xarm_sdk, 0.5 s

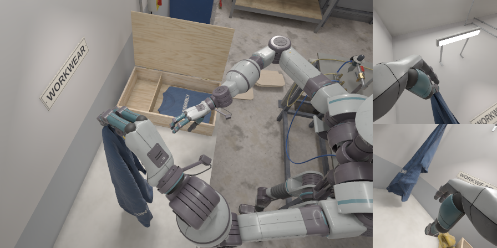R 696 -101 1175, 44 35 -83, 66 51 56, 89, tips 21 3 154, 30 113 155, 6 113 155. L 814 241 1700, 87 -41 -29, -26 13 -96, 0, tips 23 -53 151, 31 -72 155, 6 -70 153. Base. Camera 626 497 2146, 5 -54 -84, -98 -19 6
right.set_servo_cartesian([695.8, -100.5, 1174.6, 145.9, -0.2, 127.8])
right.set_gripper_position(639)
right.move_thumb(20.8, 3.2, 153.8)
right.move_index(30.1, 113.0, 155.0)
right.move_middle(5.7, 113.1, 154.7)
left.set_servo_cartesian([814.5, 240.6, 1699.9, -106.9, 0.4, -115.3])
left.set_gripper_position(0)
left.move_thumb(23.2, -52.9, 150.8)
left.move_index(31.3, -72.4, 154.5)
left.move_middle(5.9, -70.4, 152.9)
base.move(0.0, 0.0, 0.0)

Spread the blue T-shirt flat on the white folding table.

right.set_servo_cartesian([695.8, -101.2, 1178.3, 145.2, -0.6, 127.8])
right.set_gripper_position(641)
right.move_thumb(20.9, 3.0, 153.8)
right.move_index(30.0, 113.2, 155.0)
right.move_middle(5.8, 113.3, 154.7)
left.set_servo_cartesian([815.6, 240.7, 1714.0, -105.4, 0.4, -114.7])
left.move_thumb(25.6, -79.3, 138.1)
left.move_index(28.6, -50.1, 144.9)
left.move_middle(6.8, -63.1, 149.8)
base.move(0.1, 0.2, 0.0)
